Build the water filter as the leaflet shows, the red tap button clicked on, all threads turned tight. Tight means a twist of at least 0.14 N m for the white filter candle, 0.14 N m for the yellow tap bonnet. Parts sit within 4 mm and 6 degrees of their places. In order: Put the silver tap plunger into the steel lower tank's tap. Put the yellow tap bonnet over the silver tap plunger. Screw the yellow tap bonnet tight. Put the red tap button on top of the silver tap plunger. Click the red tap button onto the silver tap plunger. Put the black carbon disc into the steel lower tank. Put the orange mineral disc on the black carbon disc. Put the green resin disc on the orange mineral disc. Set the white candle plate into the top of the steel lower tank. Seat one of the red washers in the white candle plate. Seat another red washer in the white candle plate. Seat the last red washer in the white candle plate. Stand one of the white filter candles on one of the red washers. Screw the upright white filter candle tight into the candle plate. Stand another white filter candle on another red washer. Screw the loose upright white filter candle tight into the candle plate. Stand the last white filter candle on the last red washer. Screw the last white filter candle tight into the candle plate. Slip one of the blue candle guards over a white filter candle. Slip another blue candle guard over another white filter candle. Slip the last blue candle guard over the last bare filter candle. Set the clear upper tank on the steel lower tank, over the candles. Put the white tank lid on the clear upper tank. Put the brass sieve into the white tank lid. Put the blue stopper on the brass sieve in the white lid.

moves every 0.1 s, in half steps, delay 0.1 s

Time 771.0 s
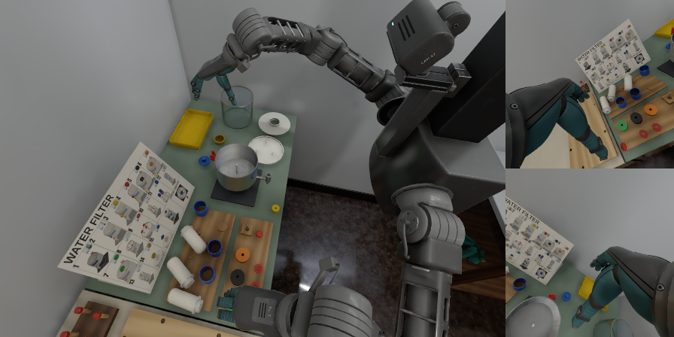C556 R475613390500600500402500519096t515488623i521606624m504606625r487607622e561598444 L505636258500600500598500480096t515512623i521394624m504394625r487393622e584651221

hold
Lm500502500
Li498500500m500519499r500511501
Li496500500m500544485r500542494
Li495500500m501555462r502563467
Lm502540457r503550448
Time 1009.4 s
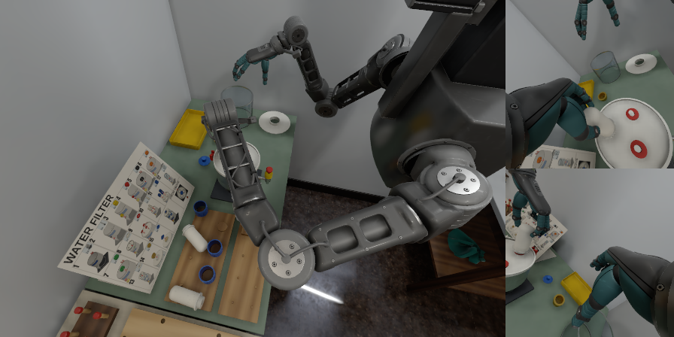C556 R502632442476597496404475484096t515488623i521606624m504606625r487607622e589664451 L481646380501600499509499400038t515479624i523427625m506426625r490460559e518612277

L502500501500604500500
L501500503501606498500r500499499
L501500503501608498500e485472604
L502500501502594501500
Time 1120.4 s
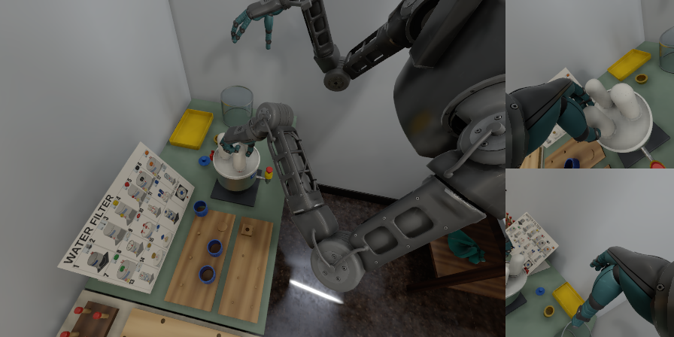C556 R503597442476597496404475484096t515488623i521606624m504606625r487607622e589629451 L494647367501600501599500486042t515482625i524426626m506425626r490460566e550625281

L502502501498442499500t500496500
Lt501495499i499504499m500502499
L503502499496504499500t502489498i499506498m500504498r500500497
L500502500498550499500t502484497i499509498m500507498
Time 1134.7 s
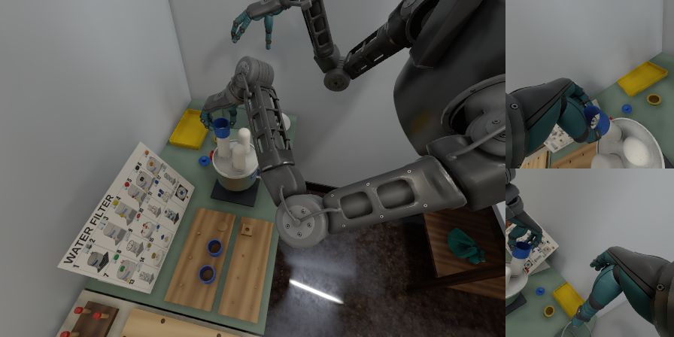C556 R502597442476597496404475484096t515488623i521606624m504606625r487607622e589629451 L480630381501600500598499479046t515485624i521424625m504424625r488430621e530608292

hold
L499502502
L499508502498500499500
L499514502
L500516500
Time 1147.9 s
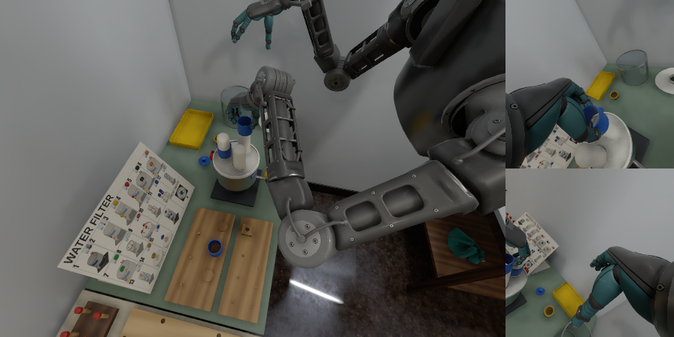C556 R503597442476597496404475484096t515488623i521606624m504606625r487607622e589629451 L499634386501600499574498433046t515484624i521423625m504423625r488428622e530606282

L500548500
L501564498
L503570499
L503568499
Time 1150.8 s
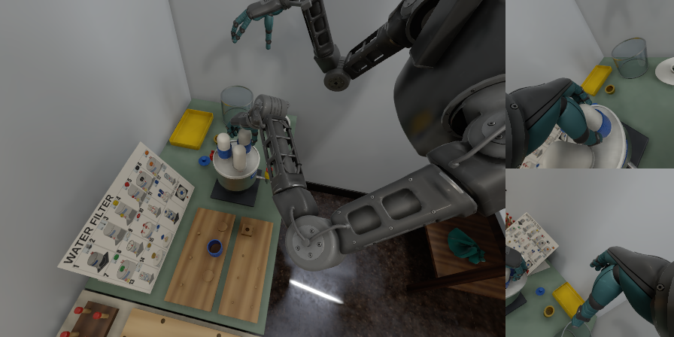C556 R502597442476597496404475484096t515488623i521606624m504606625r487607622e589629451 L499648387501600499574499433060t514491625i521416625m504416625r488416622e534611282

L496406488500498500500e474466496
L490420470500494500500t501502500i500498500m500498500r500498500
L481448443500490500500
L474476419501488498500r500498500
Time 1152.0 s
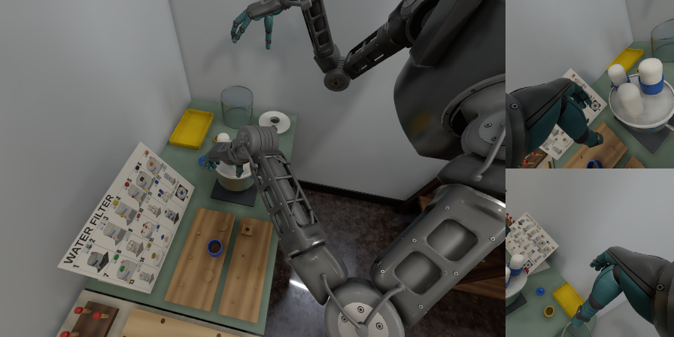C556 R502597442476597496404475484096t515488623i521606624m504606625r487607622e589629451 L484646342501600500588499452064t515493625i521414625m504414625r488413622e546600248

L473568416500486500500
L475572417500486500500
L476576424500486500500
L477580427499486502500
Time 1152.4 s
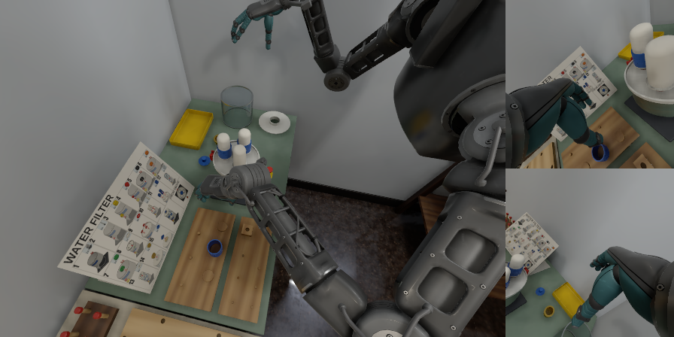C556 R502597442476597496404475484096t515488623i521606624m504606625r487607622e589629451 L479661325502600500592498461064t515493625i521414625m504414625r488413622e553599241

L478584431499486502500
L482588437500486500500
L485592445500486500500e510518506
L486596454499486502500e508524514
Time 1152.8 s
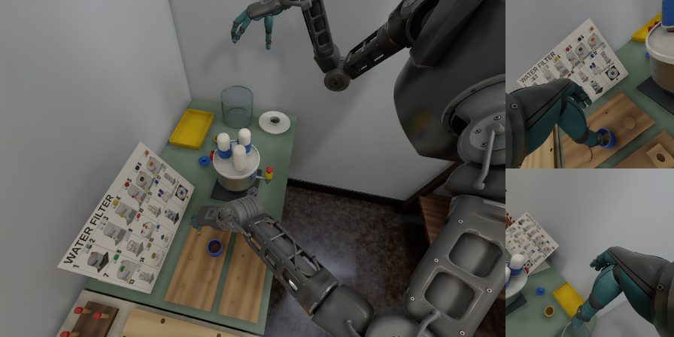C556 R502597442476597496404475484096t515488623i521606624m504606625r487607622e589629451 L475679312502600500595499470064t515493625i521414625m504414625r488413622e557602241

L490592466499488502500
L495584479500490500500
L498562489500494500500
L498544493500496500500
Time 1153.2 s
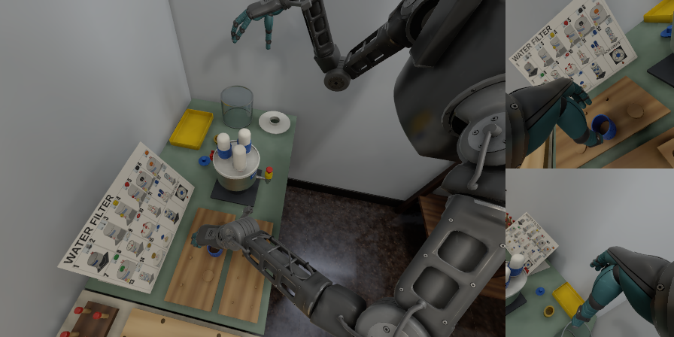C556 R503597442476597496404475484096t515488623i521606624m504606625r487607622e589629451 L474696307501600500597499477064t515493625i521414625m504414625r488413622e558608245

L499522497
hold
hold
hold
L499508502
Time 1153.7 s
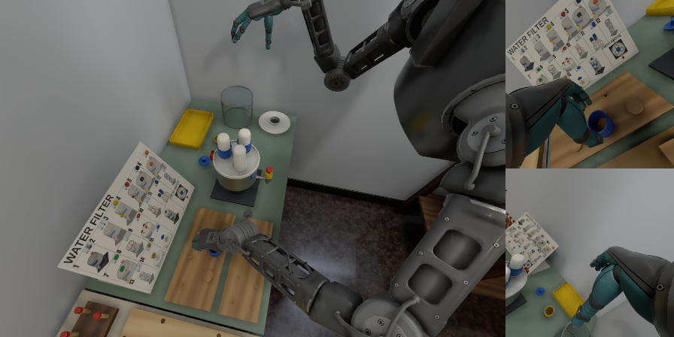C556 R502597442476597496404475484096t515488623i521606624m504606625r487607622e589629451 L474699307501600500597499478064t515493625i521414625m504414625r488413622e558610247

L499520502500498500500
L501532503
L502538501
L502532501
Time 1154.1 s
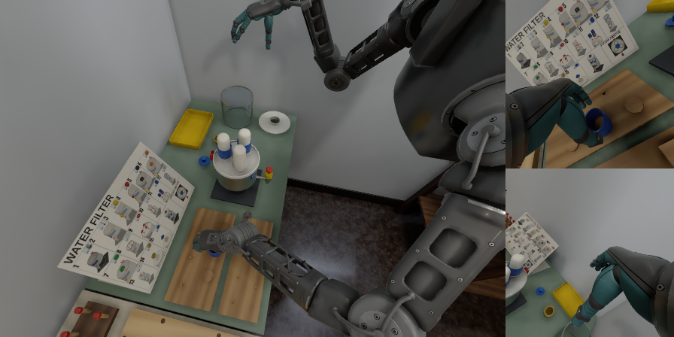C556 R502597442476597496404475484096t515488623i521606624m504606625r487607622e589629451 L474703307501600501598499479064t515493625i521414625m504414625r488413622e558611249

L500520500
hold
hold
hold
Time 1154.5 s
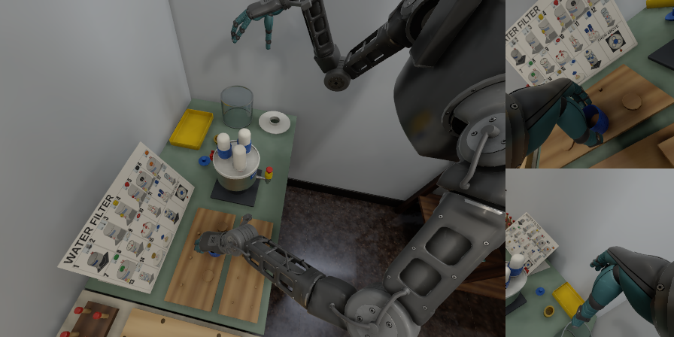C556 R502597442476597496404475484096t515488623i521606624m504606625r487607622e589629451 L474707307501600500598499479064t515493625i521414625m504414625r488413622e558614251

Lt500489500i500513500m500512500r500512500
L500500500t500488500
Lt500489500i500507500m500511500r500511500
Lt500501500i500499500m500501500r500505500
Lt500497499i500502500r500503500
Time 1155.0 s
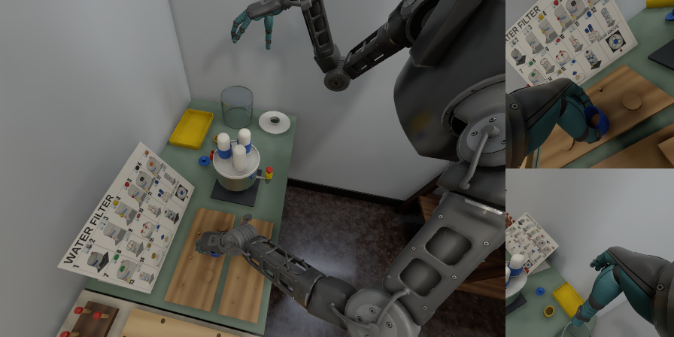C556 R502597442476597496404475484096t515488623i521606624m504606625r487607622e589629451 L474707307501600500598499479047t515485625i521423625m504424626r488426622e558614251

Lt500492499i500505500m500501499
Lt500488498i500507499m500503499
hold
Lt501488499i499508499m500506499r500502500
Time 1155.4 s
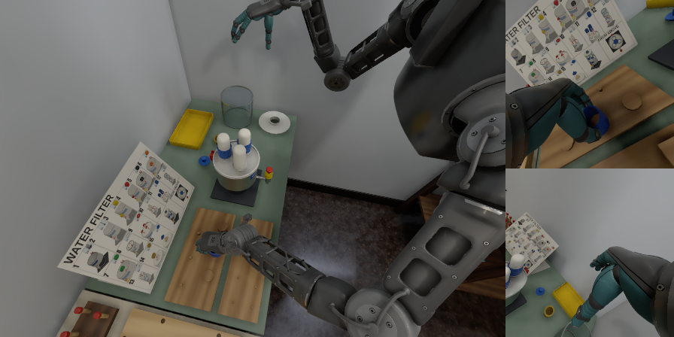C556 R502597442476597496404475484096t515488623i521606624m504606625r487607622e589629451 L474707307501600500598499479046t515484624i521424625m504423625r488428622e558614251

hold
Lr500502500
Li500507499m500504499
hold
L500486500
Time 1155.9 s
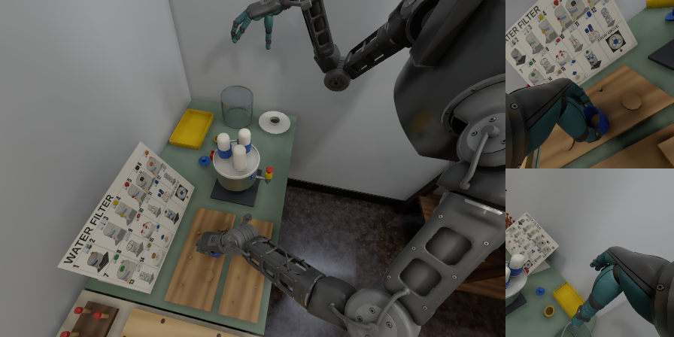C556 R502597442476597496404475484096t515488623i521606624m504606625r487607622e589629451 L474707307501600500598499479045t515485625i521424625m503424625r488430622e558614251

L500462500
L499432504
L501406509
L504390517e494456461
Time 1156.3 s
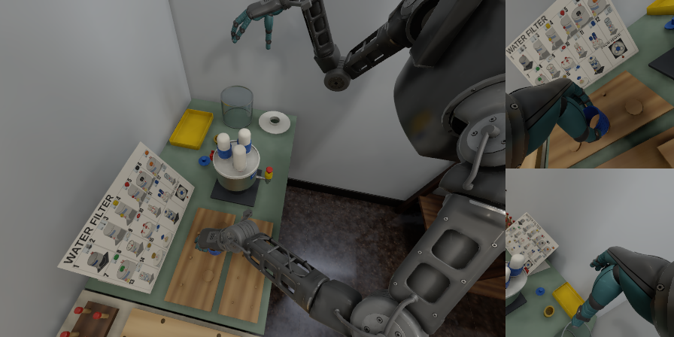C556 R502597442476597496404475484096t515488623i521606624m504606625r487607622e589629451 L474695308501600500598499479045t515485625i521424625m503424625r488430622e558609246

L508386524e492456467
L511388532e490464477
L512390541500500500500e488470487
L516394547
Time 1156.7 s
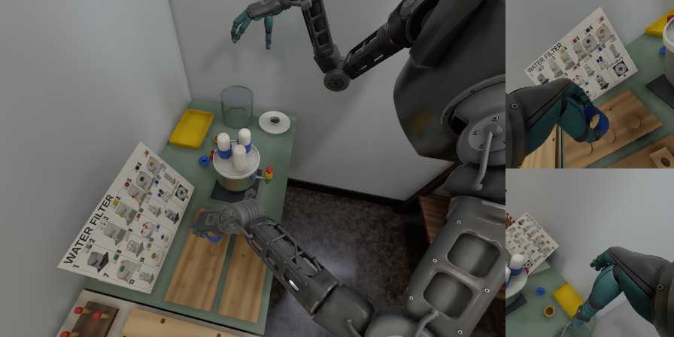C556 R502597442476597496404475484096t515488623i521606624m504606625r487607622e589629451 L476671314501600500598499479045t515485625i521424625m503424625r488430622e557601240

L517398554
L519402561
L522408569
L524412572
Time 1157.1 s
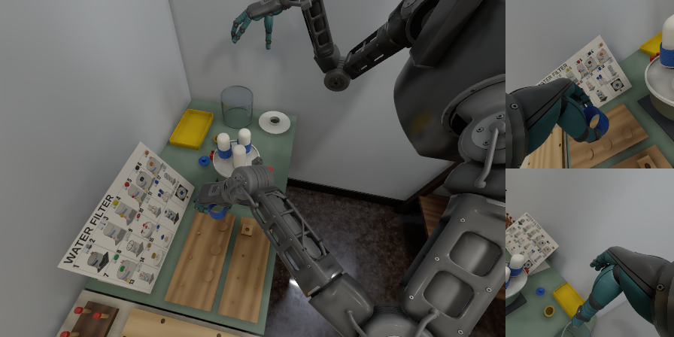C556 R502597442476597496404475484096t515488623i521606624m504606625r487607622e589629451 L480651326501600500598499479045t515484625i521424625m503424625r488430622e552600243

L526416577
L527422584
L530428589e447514569
L532436594498500499500e443512579
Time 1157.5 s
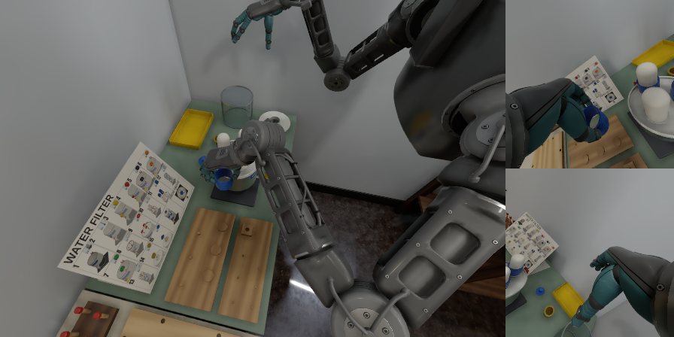C556 R502597442476597496404475484096t515488623i521606624m504606625r487607622e589629451 L485636341501600500598499479045t515484625i521424625m503424625r488430622e546602250

L533444597
L534462599
L533484592
L525506572
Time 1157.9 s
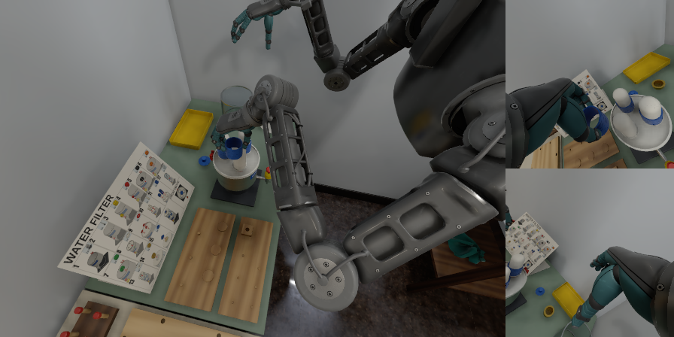C556 R502597442476597496404475484096t515488623i521606624m504606625r487607622e589629451 L492626363501600499598499479045t515484625i521424625m503424625r488430622e534606272

L516522543
L506524517
L502514505
hold
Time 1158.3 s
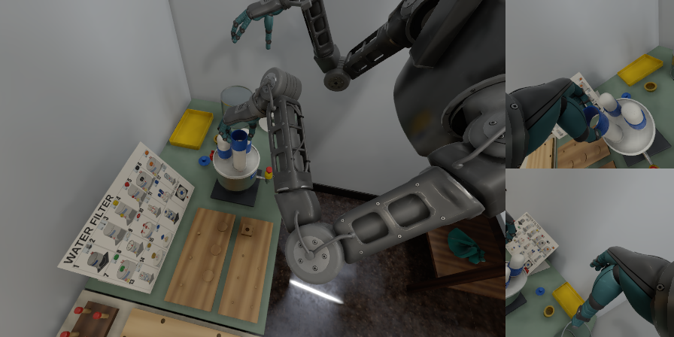C556 R503597442476597496404475484096t515488623i521606624m504606625r487607622e589629451 L494630368501600499598499479045t515484625i521424625m503424625r488430622e533608277

hold
hold
hold
L498504499503500499500
L498510499503500497500
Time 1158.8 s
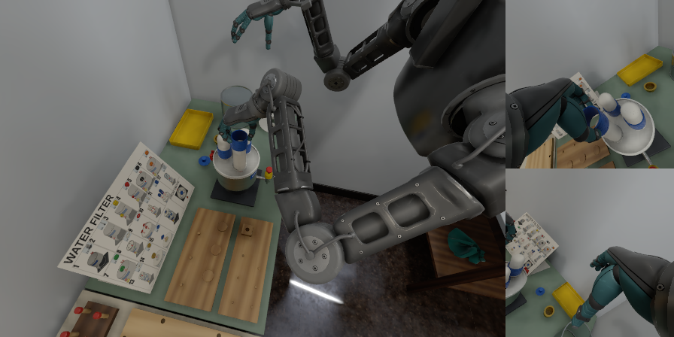C556 R502597442476597496404475484096t515488623i521606624m504606625r487607622e589629451 L494630369501600500598499479045t515484625i521424625m503424625r488430622e534609277

L499514497
L500516500
L500518500
L500524500
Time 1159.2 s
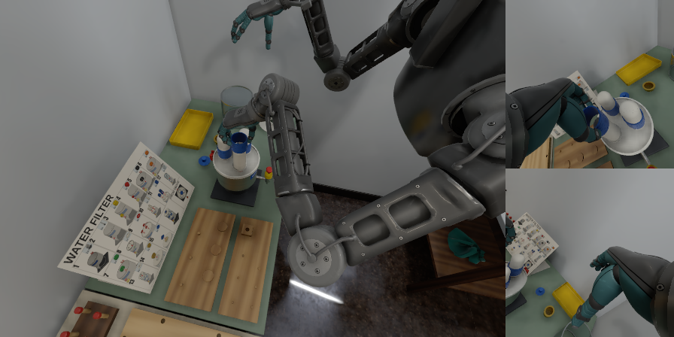C556 R502597442476597496404475484096t515488623i521606624m504606625r487607622e589629451 L494633369502600501598498479045t515484625i521424625m503424625r488430622e535610276

L500540500e508506490
L500556500
L500566500
L502568501
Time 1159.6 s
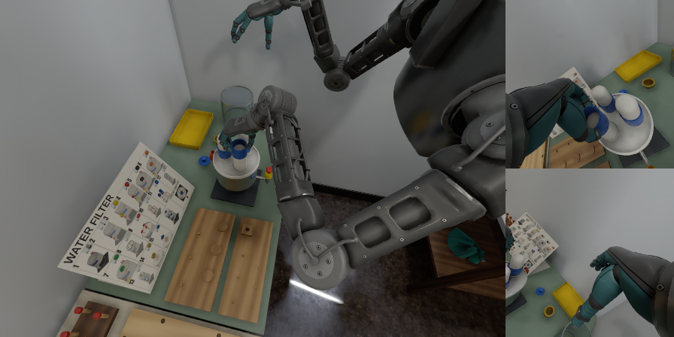C556 R502597442476597496404475484096t515488623i521606624m504606625r487607622e589629451 L494644369502600501598498479045t515484625i521424625m503424625r488430622e537612275

L502568501
L500564500
L500546500
L500524500
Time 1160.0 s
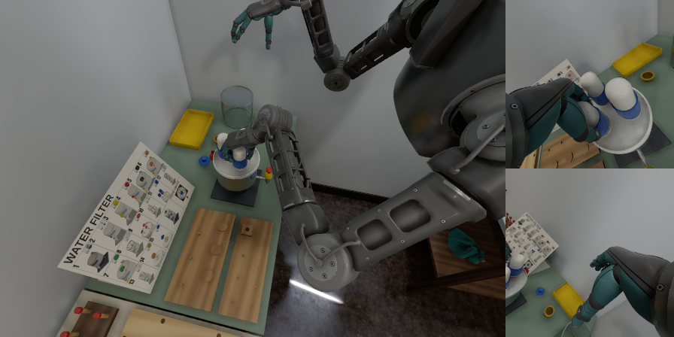C556 R503597442476597496404475484096t515488623i521606624m504606625r487607622e589629451 L495656369502600501598498479045t515484625i521424625m503424625r488430622e541615274

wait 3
Lt500494500i500504500m501502500
Lt500501500i500501500m500501500
Lt500502500i500498500m500498500r500498500
Lt500504500i500496500m500496500r500495500
Lt500506500i500491500m500491500r500486500
